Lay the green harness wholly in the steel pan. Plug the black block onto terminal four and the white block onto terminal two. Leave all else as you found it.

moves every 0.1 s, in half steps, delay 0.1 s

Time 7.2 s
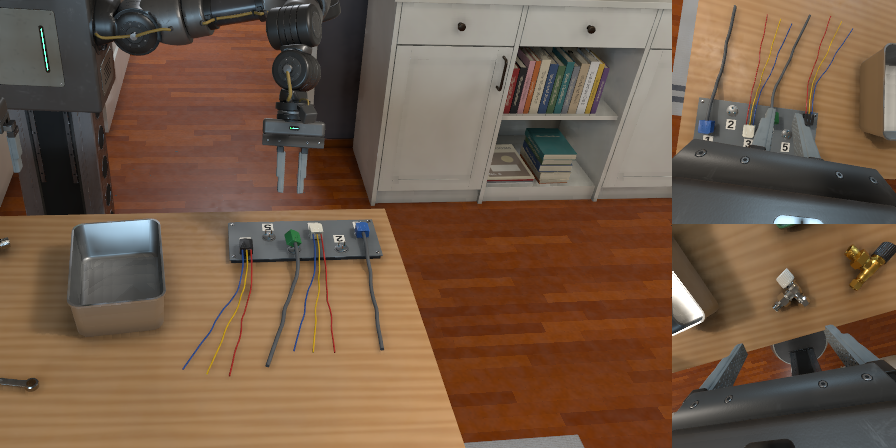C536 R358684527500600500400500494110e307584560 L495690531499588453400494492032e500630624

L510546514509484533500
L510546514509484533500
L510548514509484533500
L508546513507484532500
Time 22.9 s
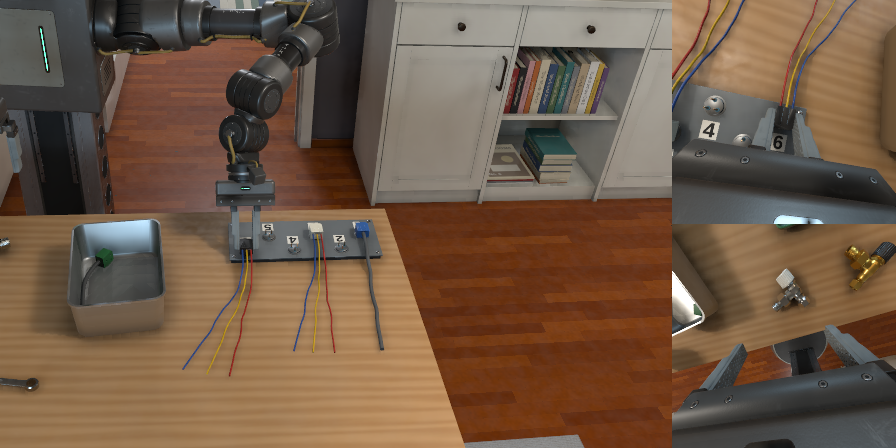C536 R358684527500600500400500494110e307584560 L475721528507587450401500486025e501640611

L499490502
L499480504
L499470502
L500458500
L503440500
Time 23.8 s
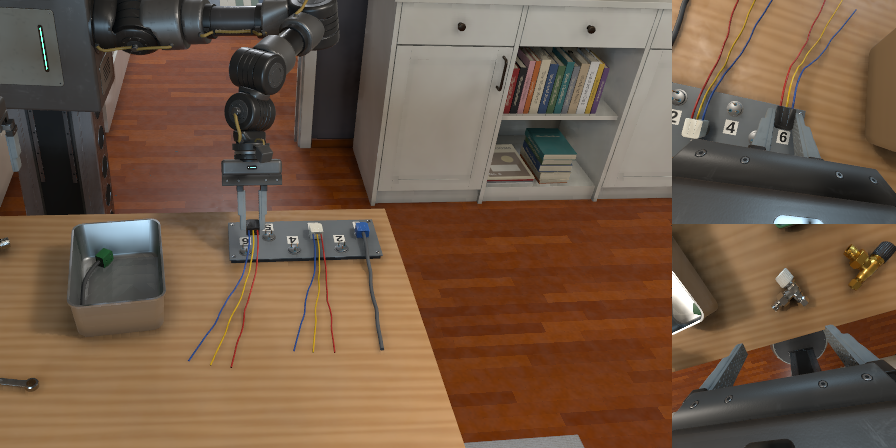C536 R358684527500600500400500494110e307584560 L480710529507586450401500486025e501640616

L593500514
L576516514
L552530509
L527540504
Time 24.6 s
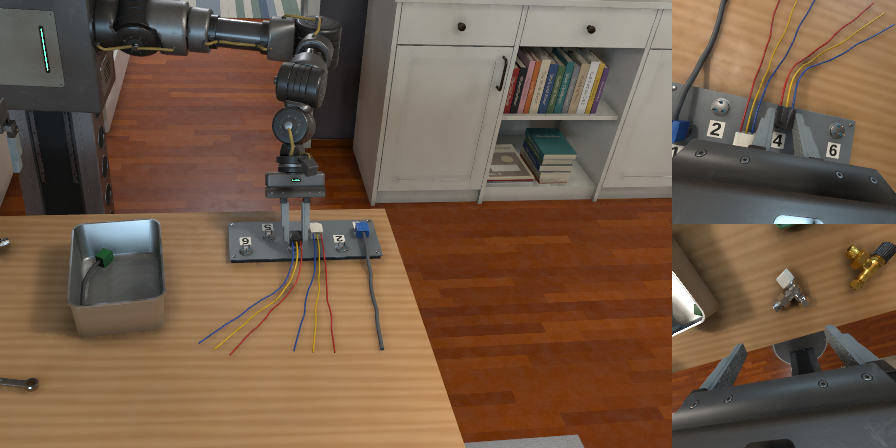C536 R358684527500600500400500494110e307584560 L498717531507587450401500486025e503655625

hold
hold
L500504500
L498508499
L498512499
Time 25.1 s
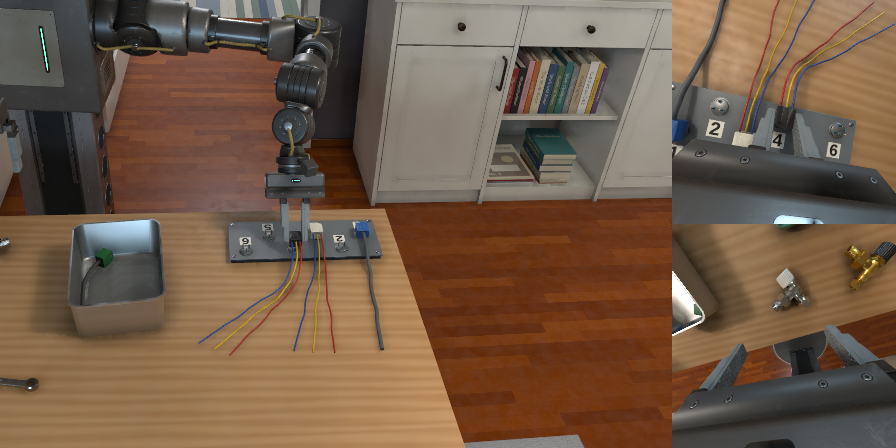C536 R358684527500600500400500494110e307584560 L498718531507587450401500486025e503655625

L500512500
L500510500
L500510500
L500510500
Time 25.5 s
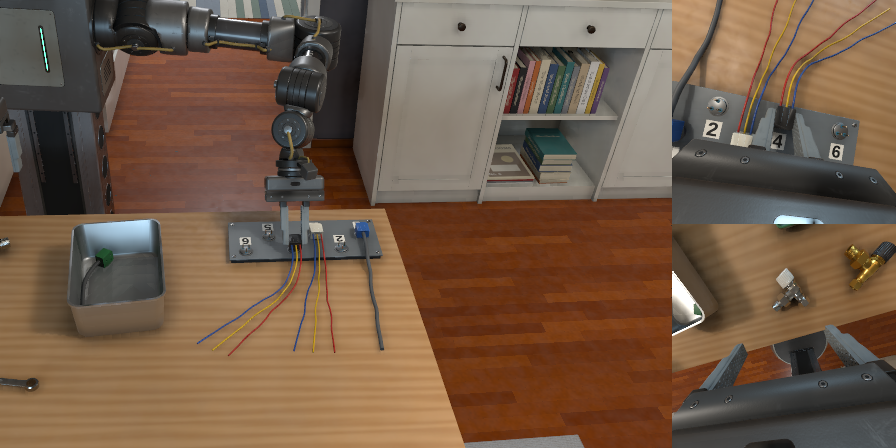C536 R358684527500600500400500494110e307584560 L498719531508586450401501486025e503656625

L500510500
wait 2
L500516500
L500524497
L501530496
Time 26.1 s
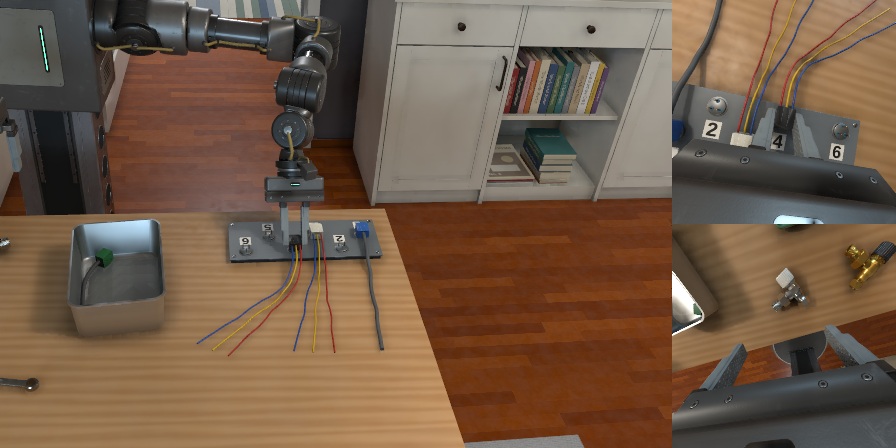C536 R358684527500600500400500494110e307584560 L498720531508586450401501486025e503656625

L501534496
L502536494
L502538494
L500536493
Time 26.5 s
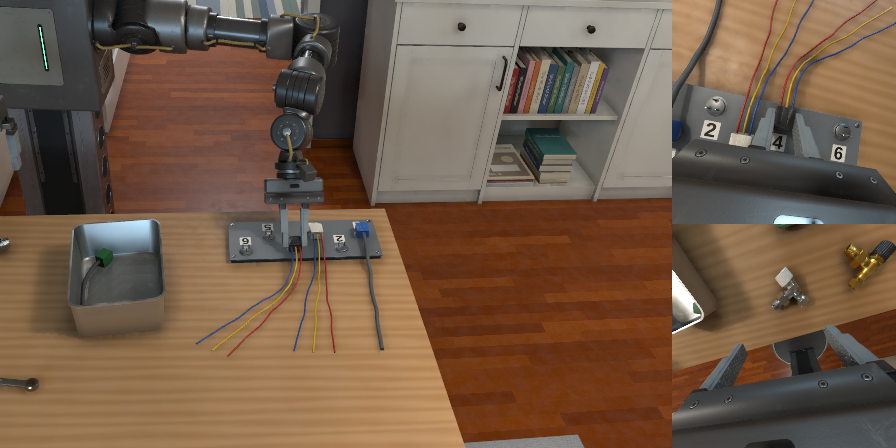C536 R358684528500600499400500494110e307584560 L498721531509586449401501486025e503655625

hold
L500518497
L500508500
L499500502
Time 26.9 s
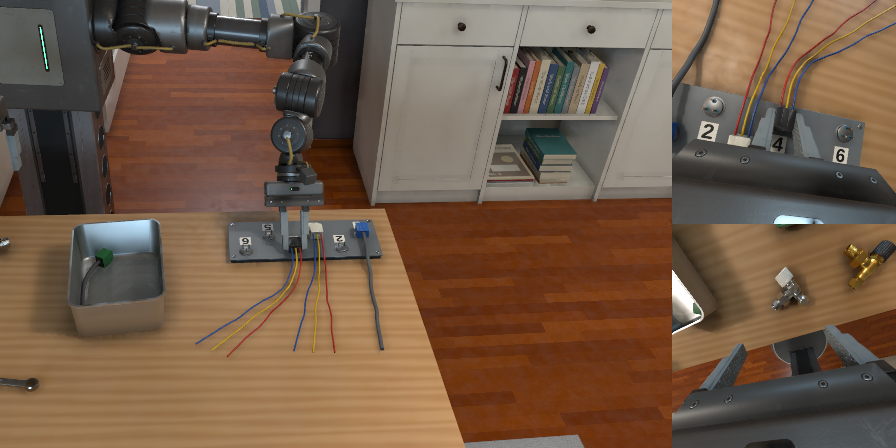C536 R358684527500600500400500494110e307584560 L498722530508586450401501486025e503655625

L499492504
hold
L498490503
L498490503
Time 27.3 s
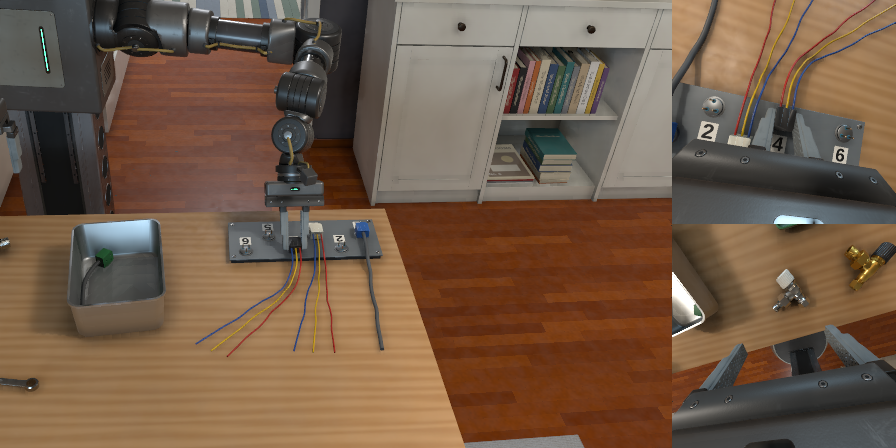C536 R358684526500600500400500494110e307584560 L498722530508586450401500486025e503656625

hold
L499490504
hold
hold
L499500502
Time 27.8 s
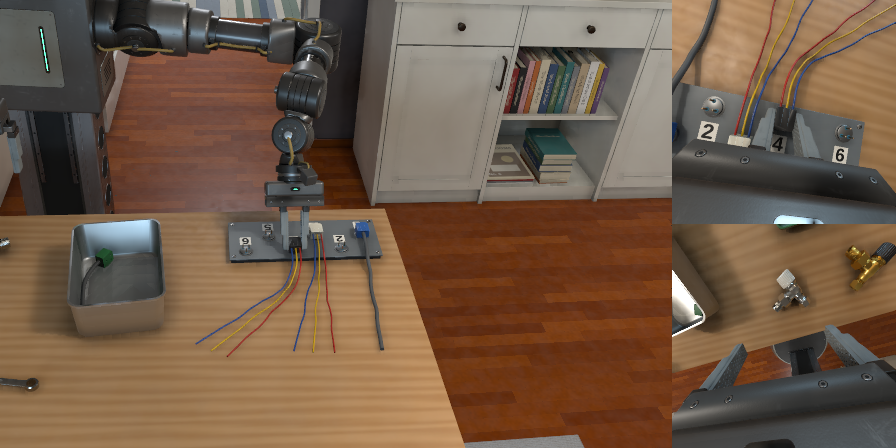C536 R359684526500600500400500494110e307584560 L498722530507586450401500486025e503657625

L501508498
R496500502 L501514496
L501520496
L502522497
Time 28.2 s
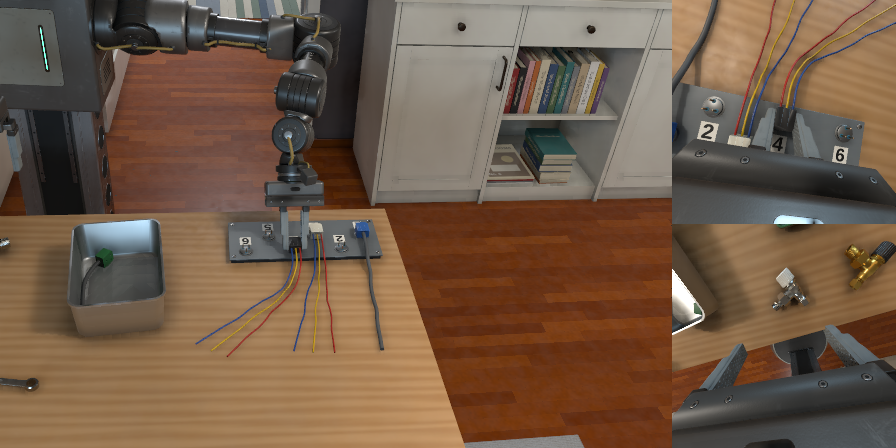C536 R358684527500600500400500494110e307584560 L498722530507586450401500486025e503654625

L502524494
L502526494
L502524494
L501518496
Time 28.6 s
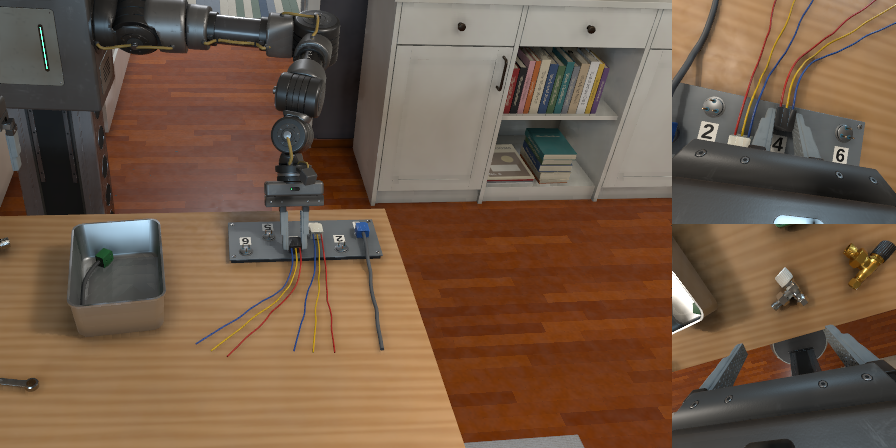C536 R358684528500600499400500494110e307584559 L498722530508586450401501486025e503653624

L500512497
L500506497
L498500499
L500500500
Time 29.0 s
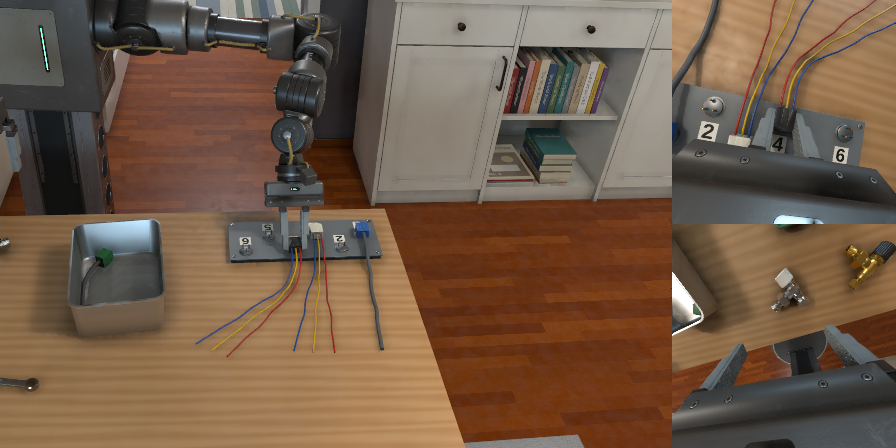C536 R358684527500600500400500494110e306584560 L498722530508586450401501486025e503655625

R501500498
hold
L498500499
hold
L500500500502500501519
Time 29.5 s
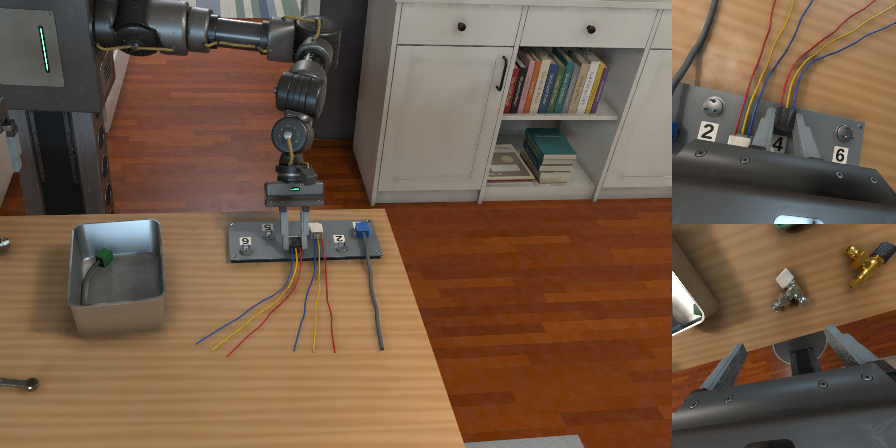C536 R358684527500600500400500494110e307584560 L498722530508586450401501486025e503655625

L498500499
hold
hold
hold
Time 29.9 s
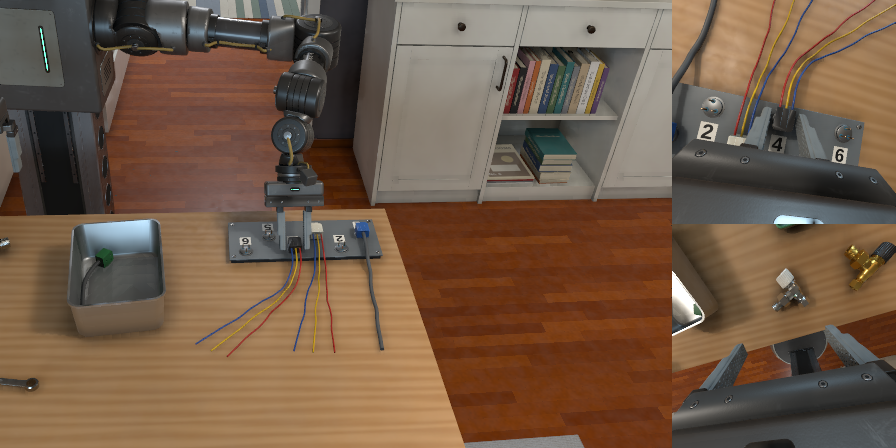C536 R358684527500600500400500494110e307584560 L498722530507587451401500486044e503654624

hold
L500496500503500500500
L500490500509500501500
L500484497518500503500e497434459
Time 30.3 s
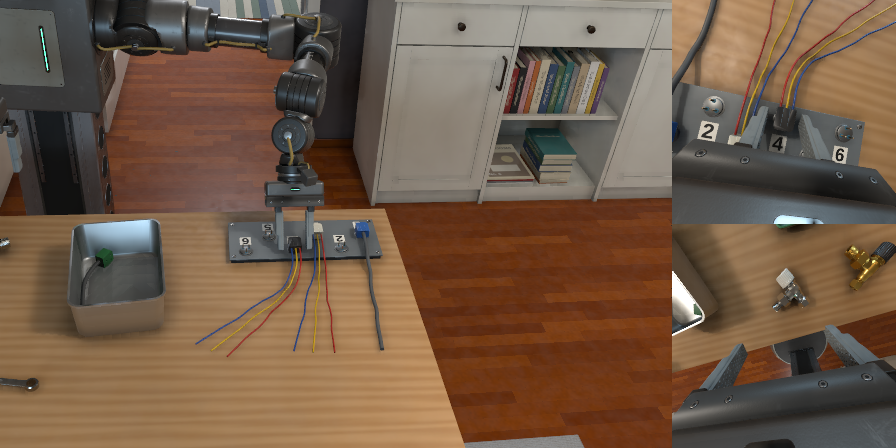C536 R358684527500600500400500494110e307584560 L498721530507588453401500486044e503651623

L500476497527500504500e489410436
L498474496533500506500e480404420
L501468496535500505500
L500472497531500505500
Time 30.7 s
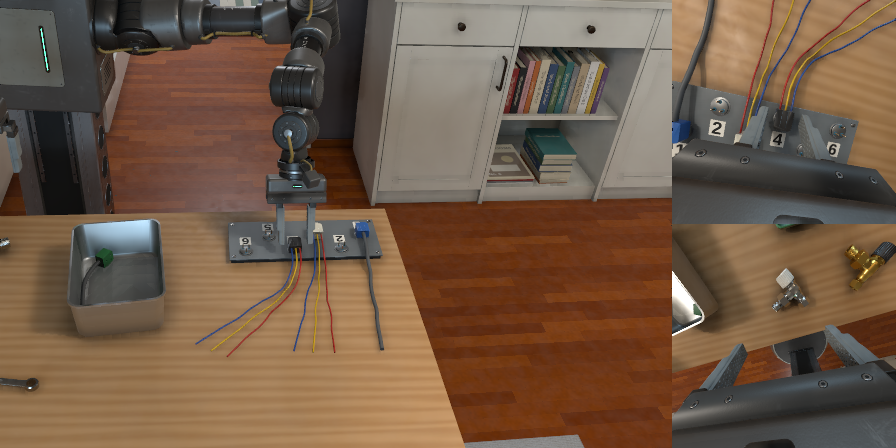C536 R358684527500600500400500494110e307584560 L498717530504596471401500486044e499634609

L500476497525500503500
L499486502516500501500
L500492500
L499498502502500501500
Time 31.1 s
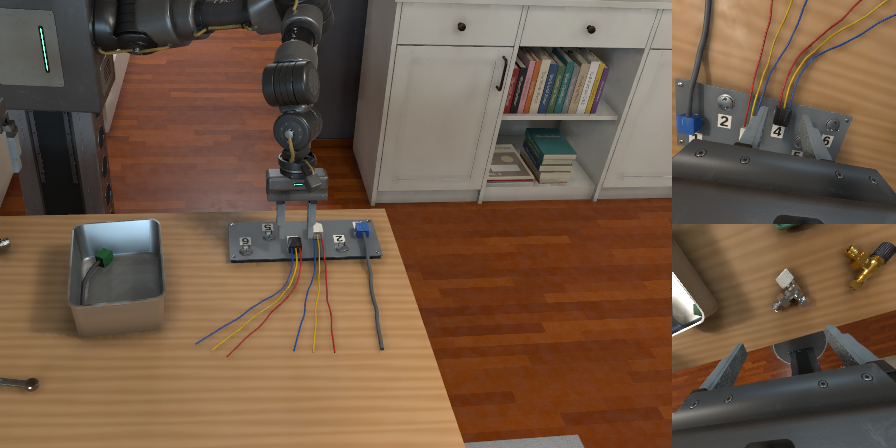C536 R358684527500600500400500494110e307584560 L498713530503598482401501486044e495627601

hold
hold
L500500500500500500460
L500500500500500500460
L500500500500500500460
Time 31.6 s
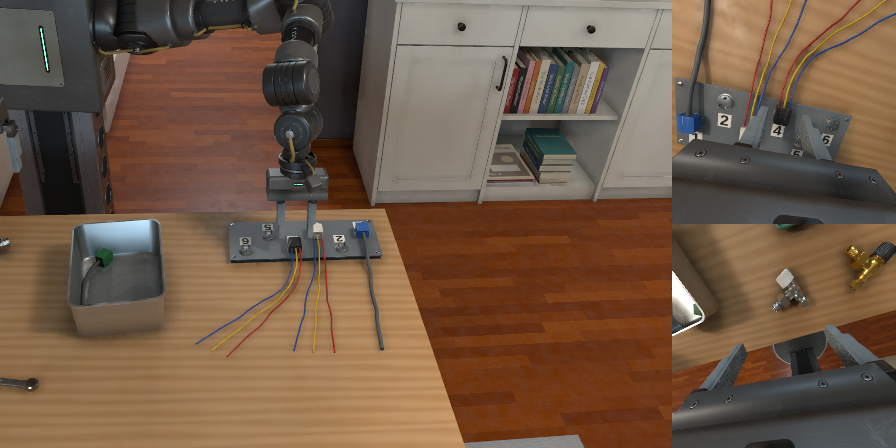C536 R358684527500600500400500494110e307584560 L498713530503598483401500486044e495627600

L500500500500500500460
hold
hold
hold
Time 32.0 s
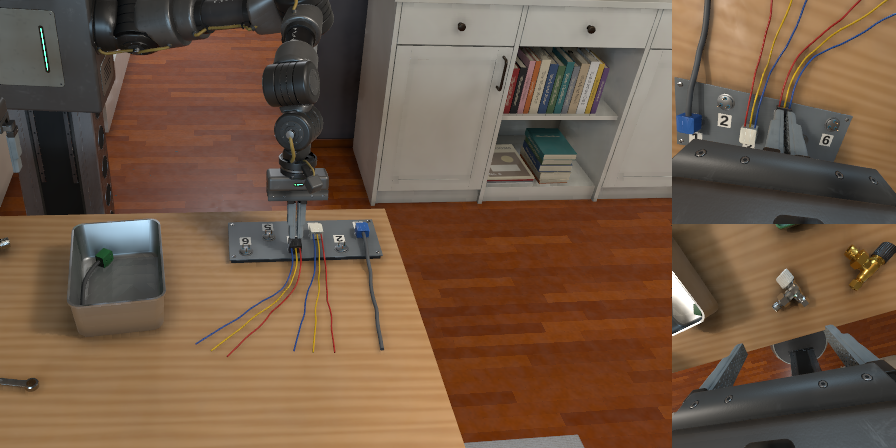C536 R358684527500600500400500494110e307584560 L498713530503598483401500486000e495627600

L500508500
L500516500
L500522500
L500520500
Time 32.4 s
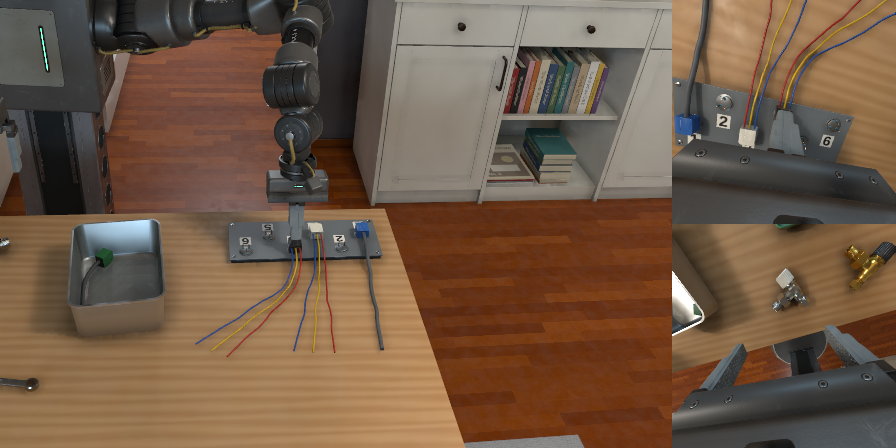C536 R358684527500600500400500494110e307584560 L498715530503598483401500486000e495628600

L500520500
L500518500
L498524499
L500532500
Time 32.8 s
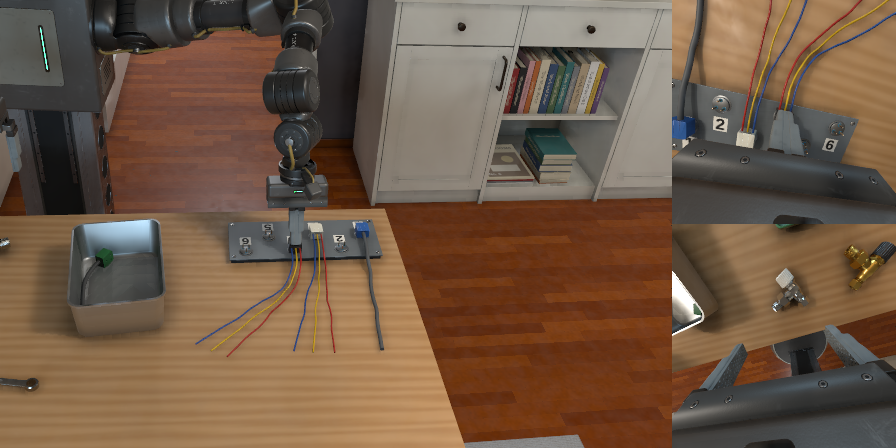C536 R358684527500600500400500494110e307584560 L498717530503598482401501486000e495628599

L501536498
L501538498
hold
R506502495
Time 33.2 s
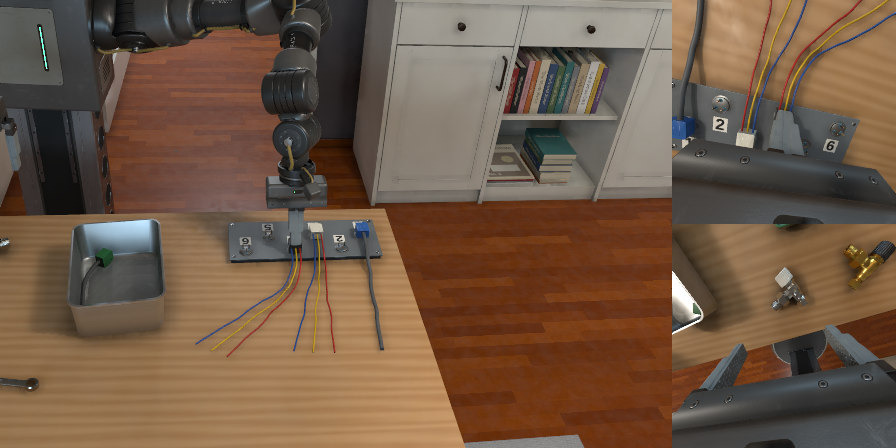C536 R357684528500600499400500494110e307584559 L498718530504598482401501486000e495628599

L500528500
L500520500
L500512500
L500506500
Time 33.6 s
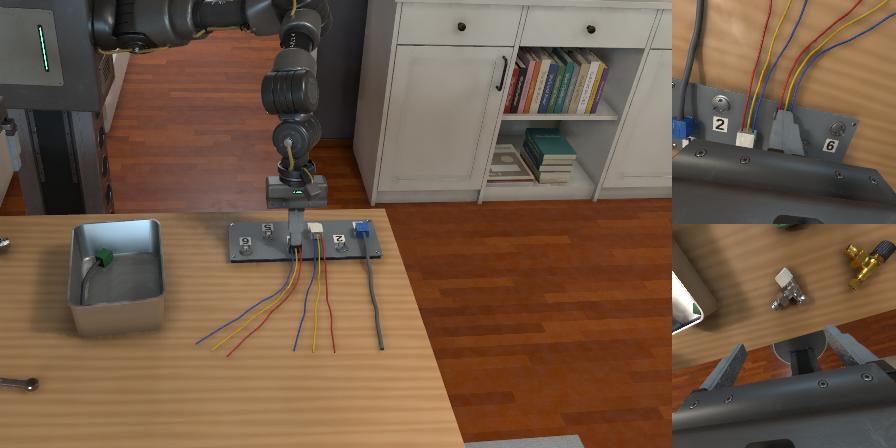C536 R358684527500600500400500494110e307584560 L498718530504598483401501486000e495628599

hold
R501500498 L498506499
hold
hold
hold
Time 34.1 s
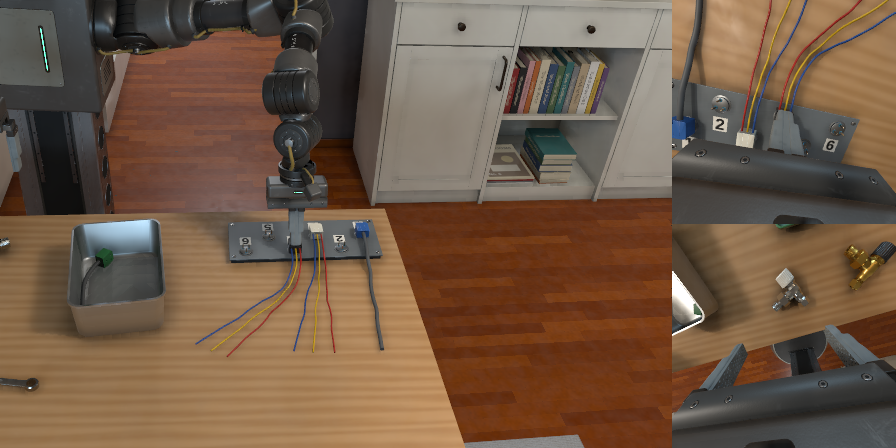C536 R358684527500600500400500494110e307584560 L498718530503598483401501486000e495628599

Le497490498
Le490474493
Le485464487
Le481462485
Le480460483
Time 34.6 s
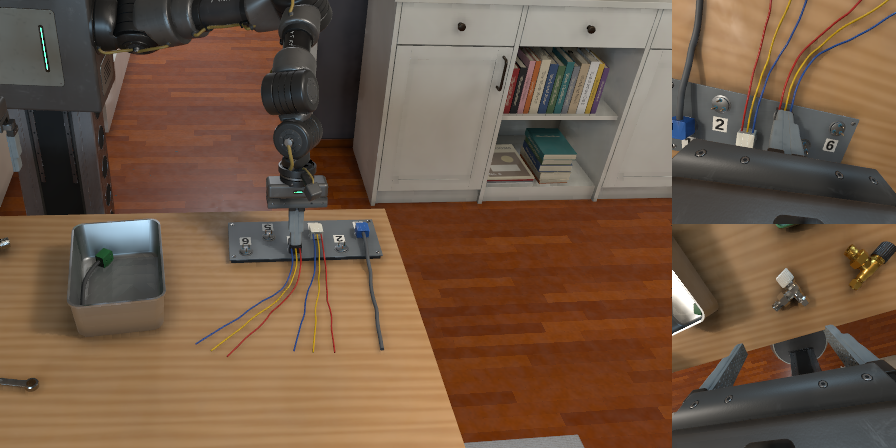C536 R358684527500600500400500494110e307584560 L498718530503598482401501486000e494624598

L500504500500500500540e478462482
L500490500500500500540e482464490
L500470500500500500540
L503448507497500500540
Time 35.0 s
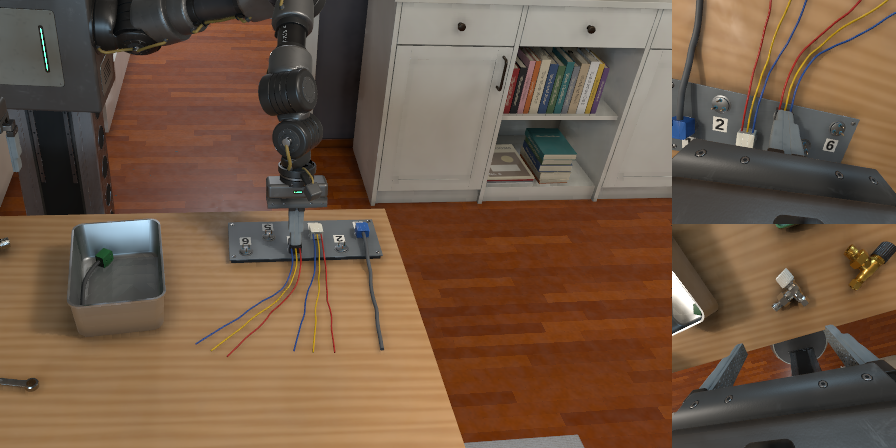C536 R358684527500600500400500494110e307584560 L498717530503598483401501486002e490617595

L507440522491500499528
L517452541482500497500
L525472554472500495500e529512626
L529490559467500494500e520510631
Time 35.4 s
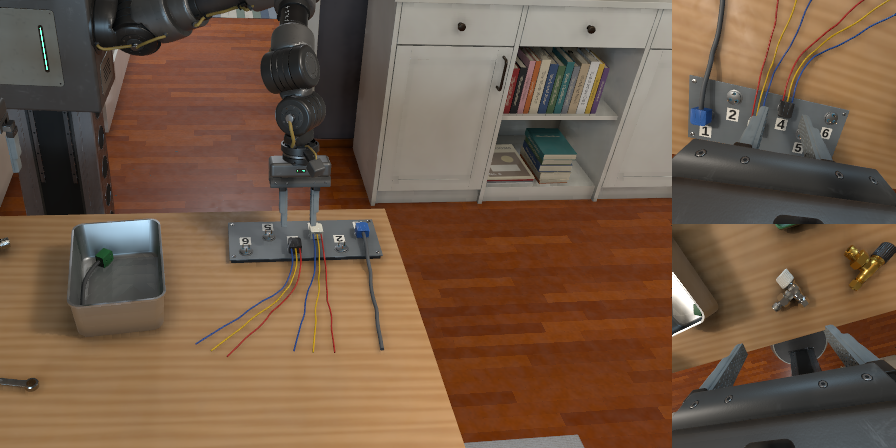C536 R358684527500600500400500494110e307584559 L501706534504597475401500486044e493614612

L530494562466500496500e505496626
L523492555471500497500e495490604
L519494545476500496500e493492580
L511496530485500497500
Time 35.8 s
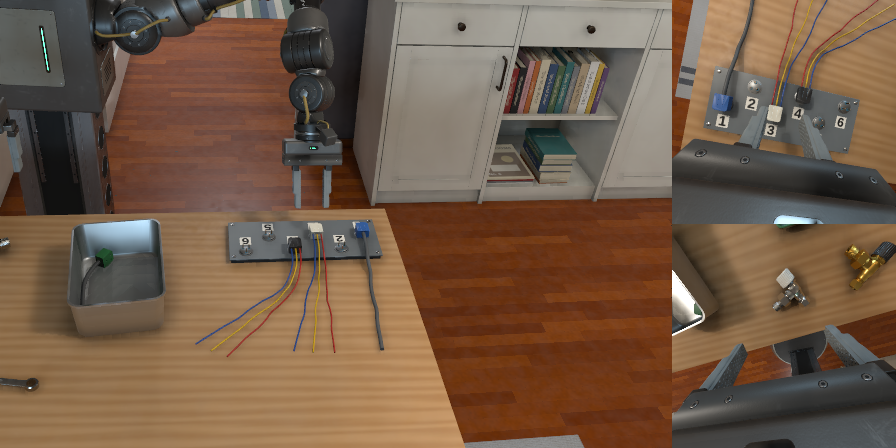C536 R358684527500600500400500494110e307584560 L506705546507589454401500486044e494613633

L507500515
hold
hold
hold
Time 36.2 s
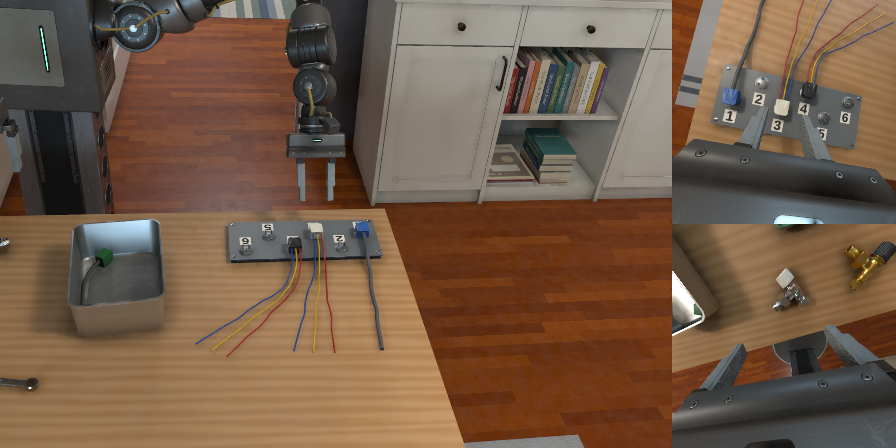C536 R358684527500600500400500494110e307584560 L507705548507587450401500486044e493613636

L501514491
L503532485
L505548479
L505550479
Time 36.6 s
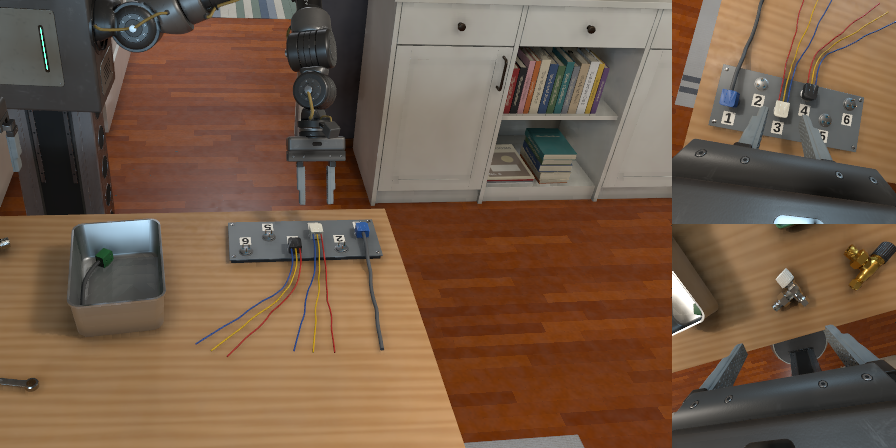C536 R358684527500600500400500494110e307584560 L508709547507587451401500486044e495617634

L503546485
L500538493
L500532497
L500528500
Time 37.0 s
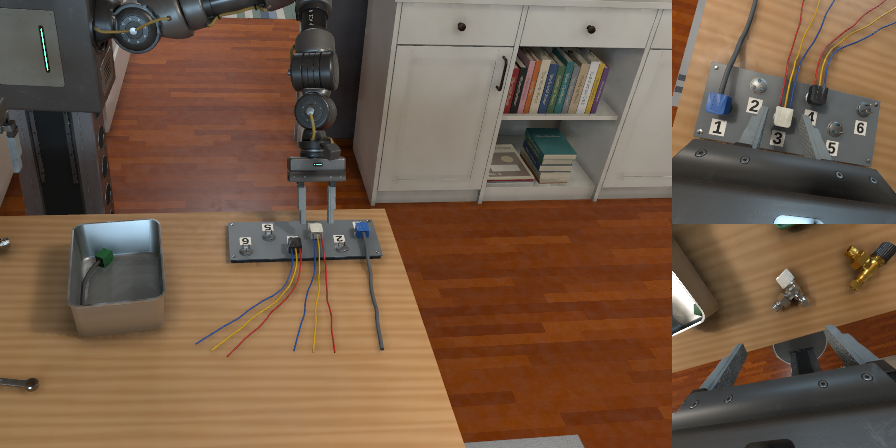C536 R358684527500600500400500494110e307584560 L508716544507587451401500486044e498623631

L500520500
hold
hold
L499498502500500500460
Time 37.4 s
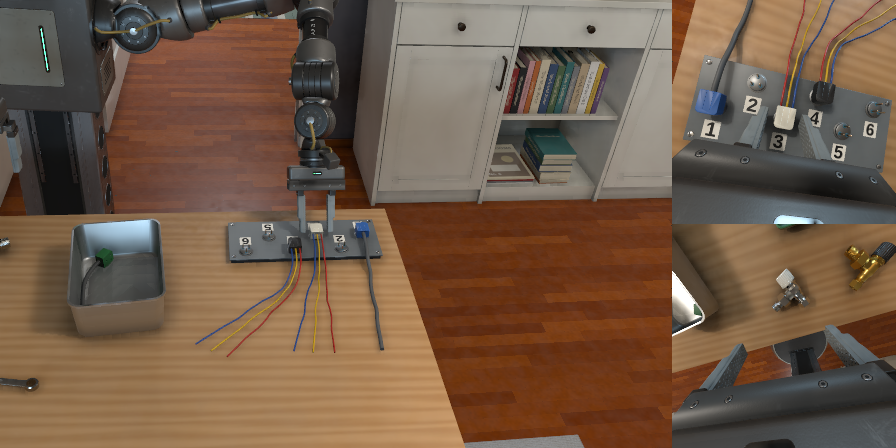C536 R358684527500600500400500494110e307584560 L508721544507587451401500486044e499626631

L499498502500500500460
L500500500500500500460
L498500499500500500470
hold
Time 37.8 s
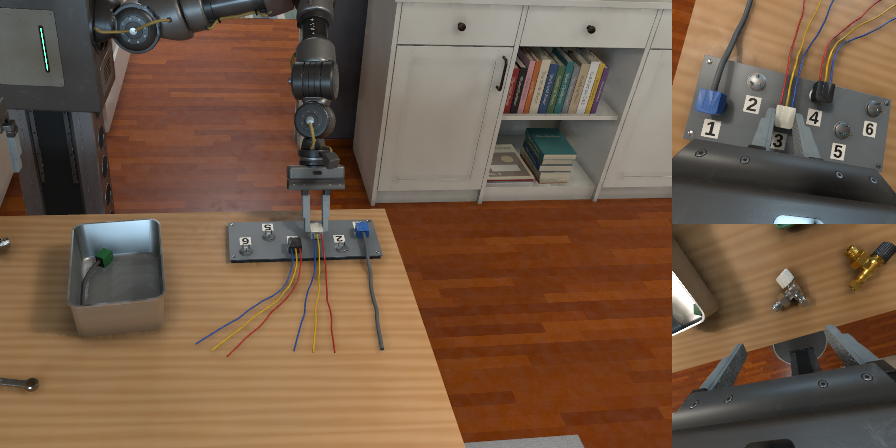C536 R358684527500600500400500494110e307584560 L508720544507587451401500486025e499626631

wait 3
L499490502
L499480502
L500470500
L501458498
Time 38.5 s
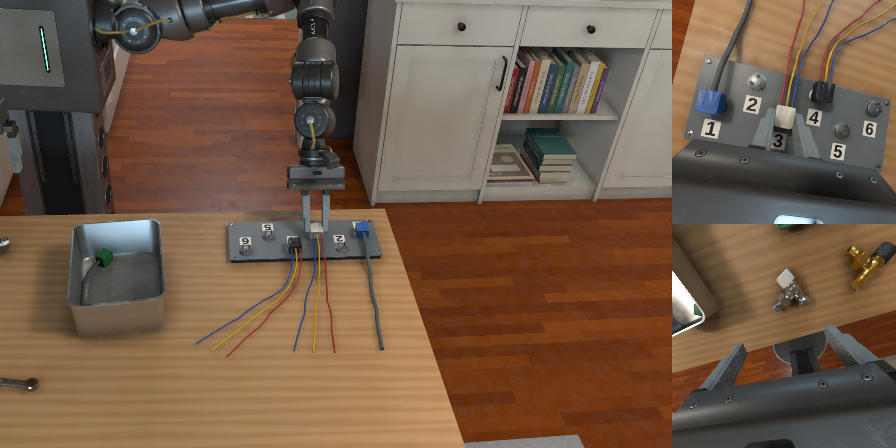C536 R359685526500600500400500494110e307584560 L508720544507587451401500486025e499625631

L505438493
L515422486
L539432471e492476490
L560476459
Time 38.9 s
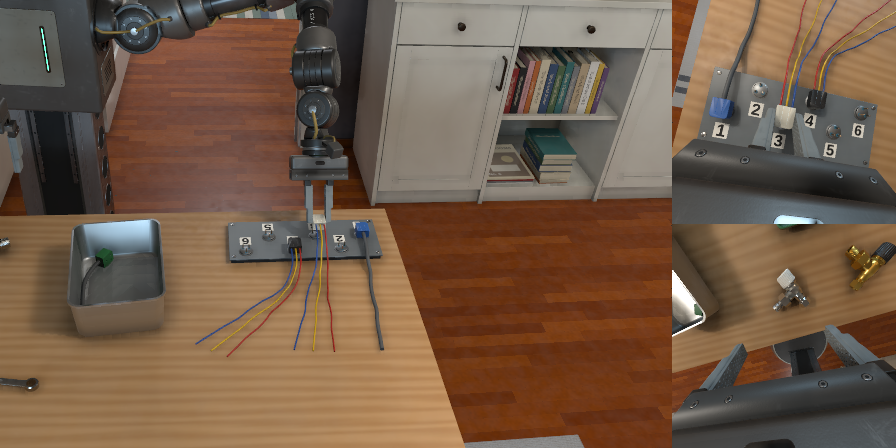C536 R358684527500600500400500494110e307584560 L510710542508587450401500486025e497620631

L565510455
L550532467
L526540484
L508538496
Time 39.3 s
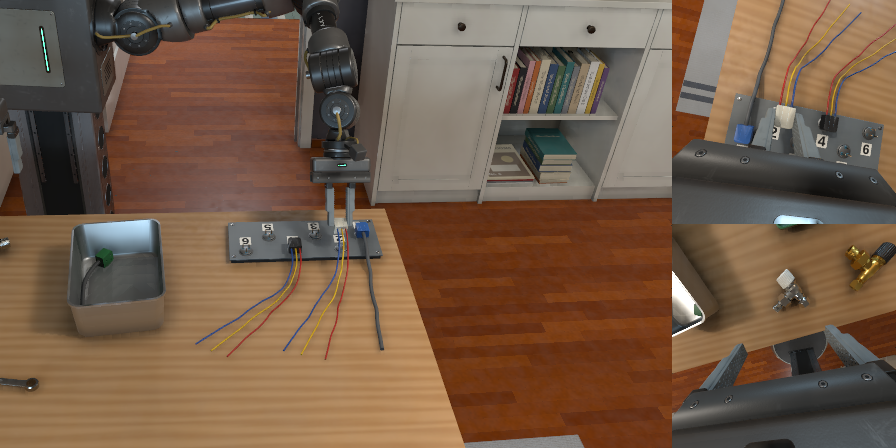C536 R359685526500600500400500494110e307584560 L520711535507587451401500486025e499625625

L500526500
hold
hold
hold
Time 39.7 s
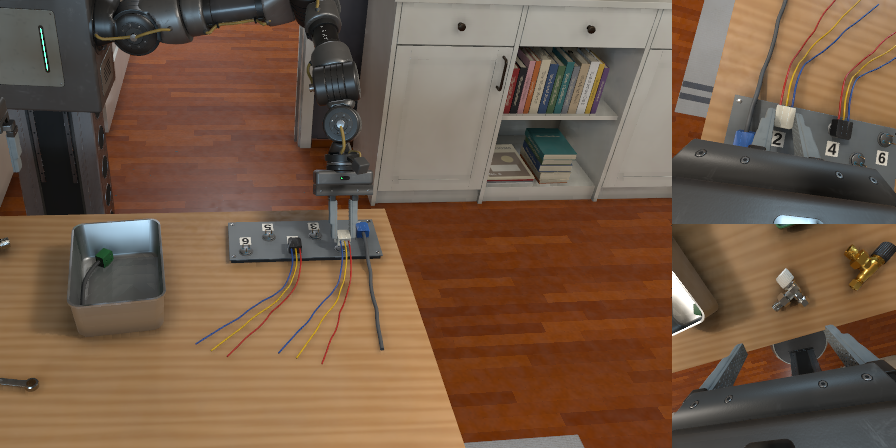C536 R358684527500600500400500494110e307584560 L522717534507587451401500486025e500630624

hold
hold
hold
L500506500
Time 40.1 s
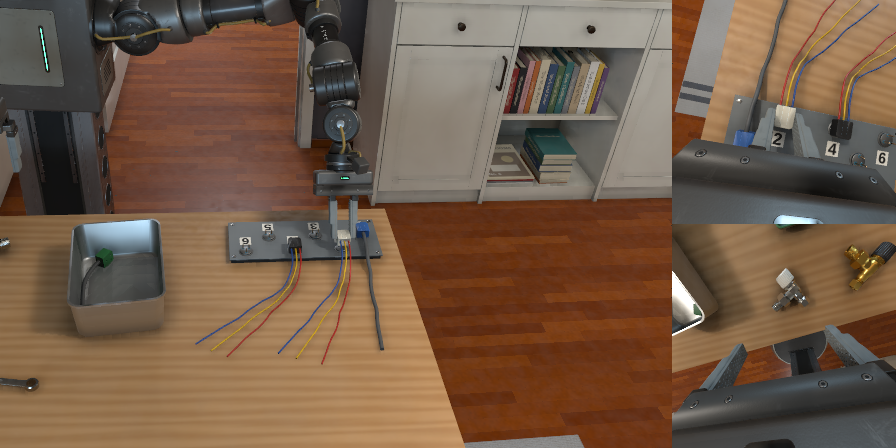C536 R358684527500600500400500494110e307584560 L521717534507587451401500486025e500630624

L497510500
L497516500
L497514500
L498510499
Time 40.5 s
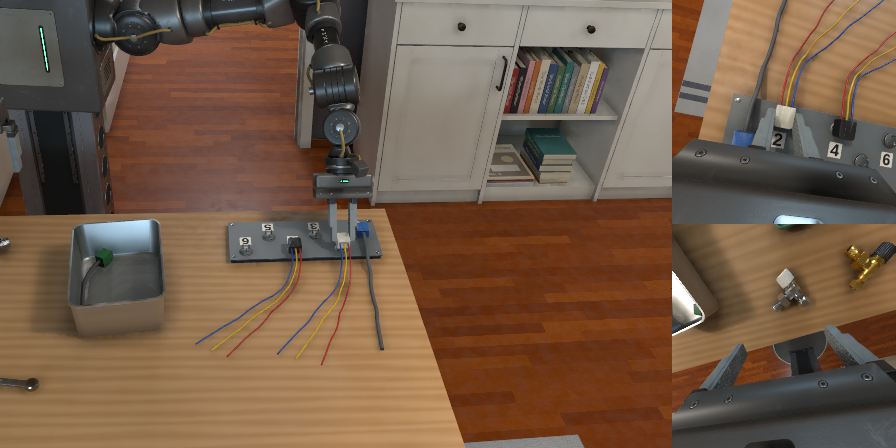C536 R358684527500600500400500494110e307584560 L521718535508587450401501486025e500632624

hold
hold
L498516499
L500524497
L501530496
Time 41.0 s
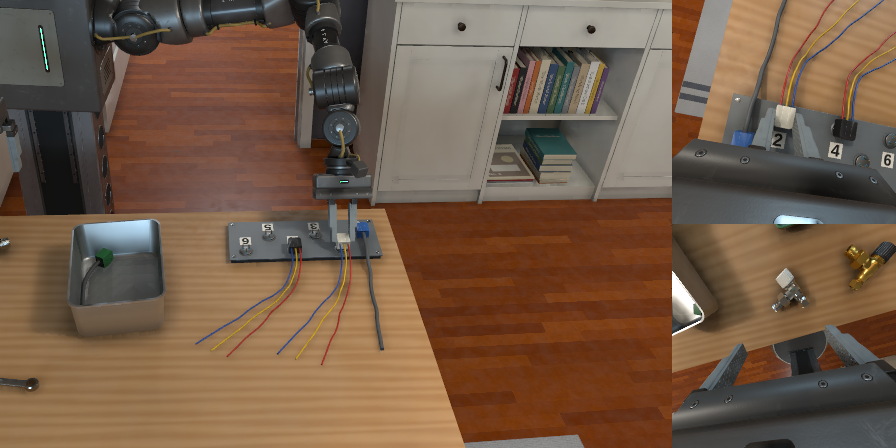C536 R358684527500600500400500494110e307584560 L521719535508586450401501486025e500632624

L501536496
L500540493
L500542493
L502542494
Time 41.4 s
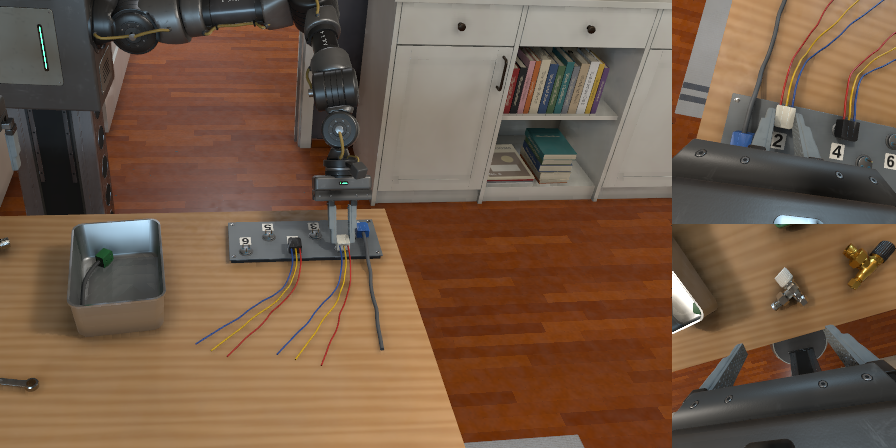C536 R357684528500600499400500494110e307584559 L521720535508586450401501486025e501634623

L500536493
L499526494
L498512499
R506502495 L499504502
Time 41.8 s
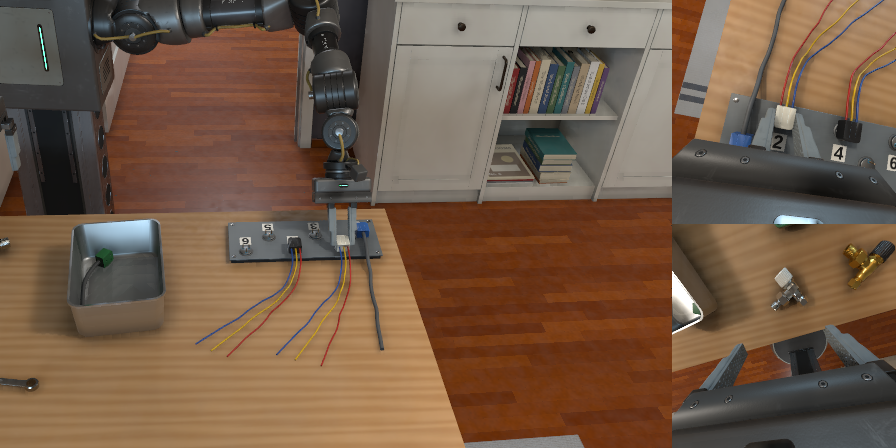C536 R358684527500600499400500494110e307584559 L521721534508586450401501486025e501635623

L499498502
hold
hold
R497500500 L497498500
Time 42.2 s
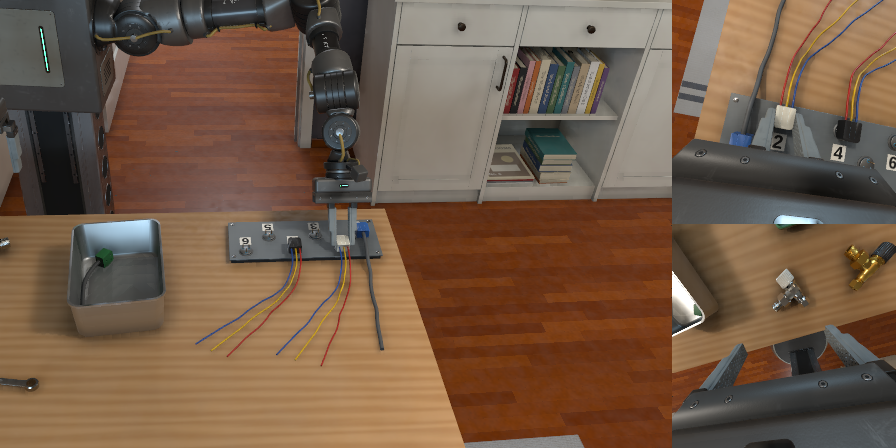C536 R358684527500600500400500494110e307584560 L521721534508587450401501486025e501633624

R499500502 L499498502
hold
R500500500
L497498500500500500519
hold
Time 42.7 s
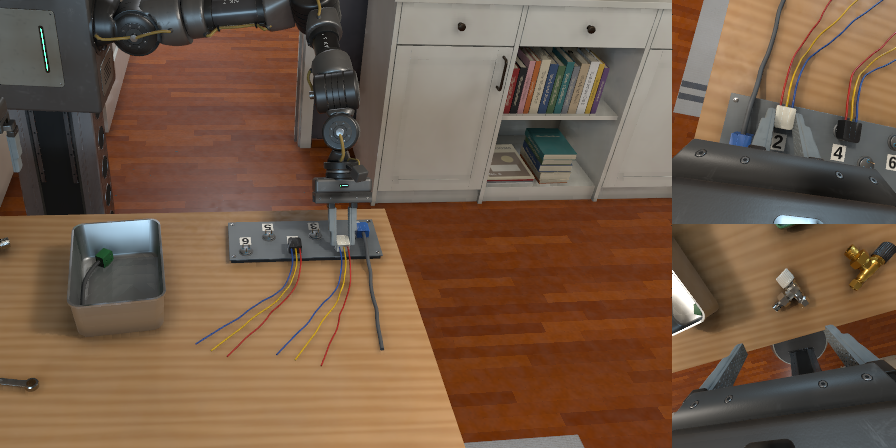C536 R358684527500600500400500494110e307584560 L521721534508587450401501486025e501633624

R497500500
hold
L499498502
R500500500
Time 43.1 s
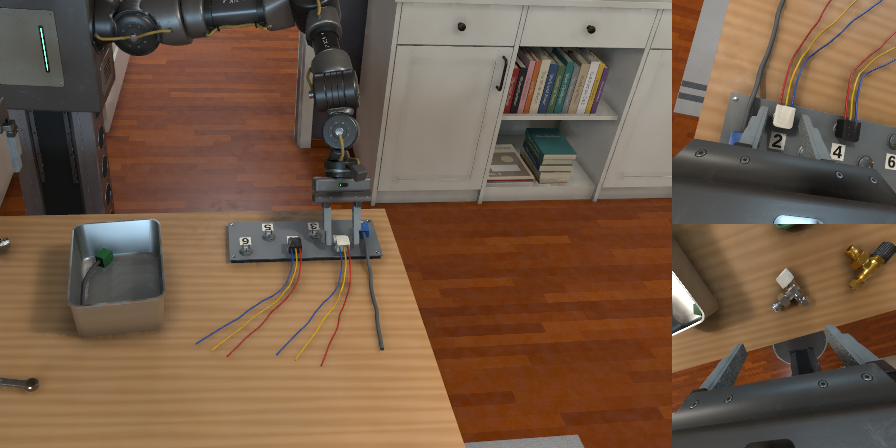C536 R358684527500600500400500494110e307584560 L521720535508587450401501486044e501633624

L501498498503500502500e498492489
L501494498510500502500e498492479
L501486498518500503500
L500480497527500504500
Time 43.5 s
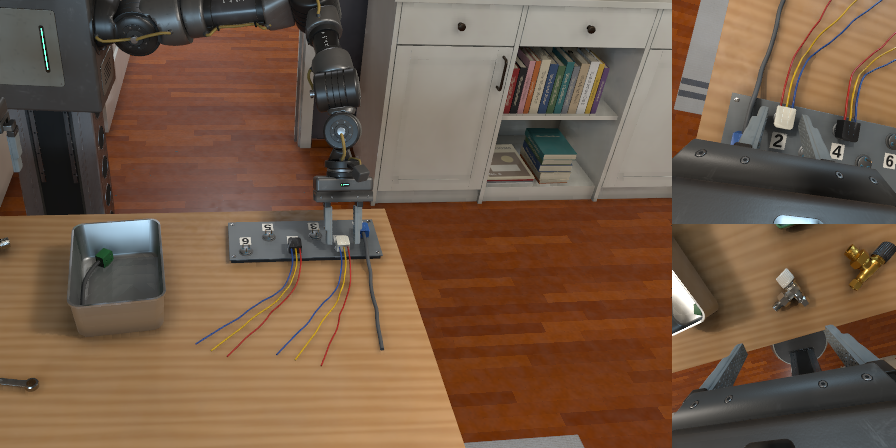C536 R358684527500600500400500494110e307584560 L521719534507589456401500486044e500632620

L501476496533500506500
L499476494535500505500
L497478493531500505500
L498482496525500503500
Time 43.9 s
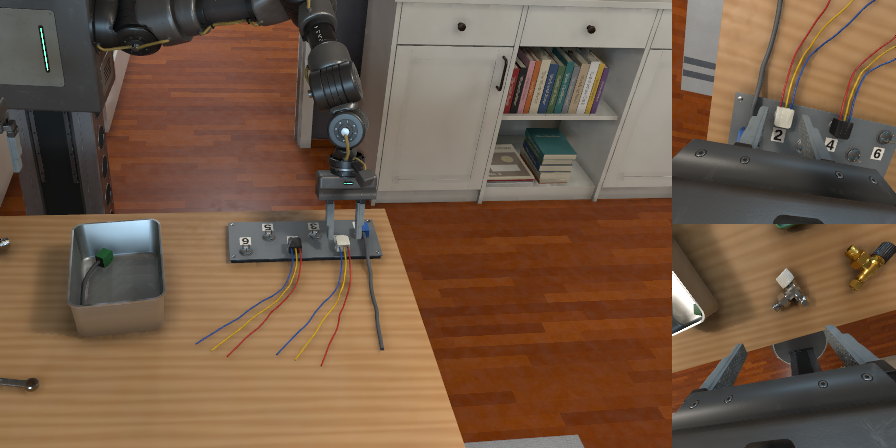C536 R358684527500600500400500494110e307584560 L522715534504596474401500486044e496624608

L500488497515500503500
hold
hold
L499500502501500498500
